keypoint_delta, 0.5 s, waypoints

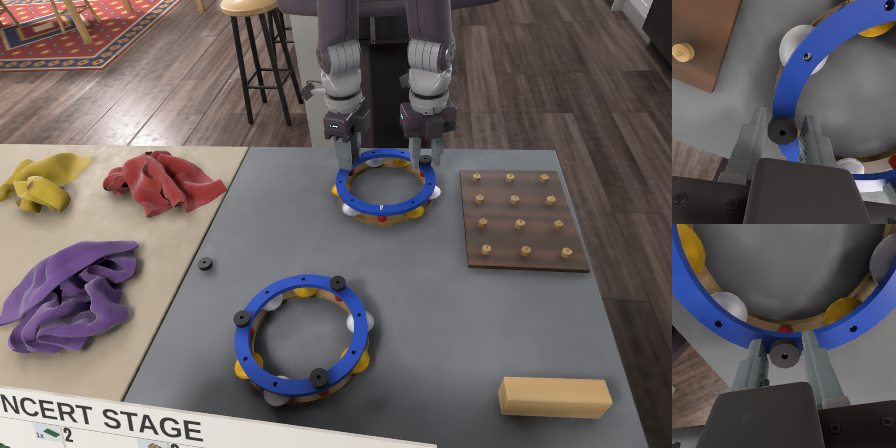R -27 540 723, 0 100 0, -44 0 -90, 33. L 126 541 697, 0 100 0, -99 0 -13, 33. Base. Camera 592, -7 71 70, 99 10 0

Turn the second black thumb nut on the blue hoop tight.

R500500500445501495555500506 L500500500534500458466500543
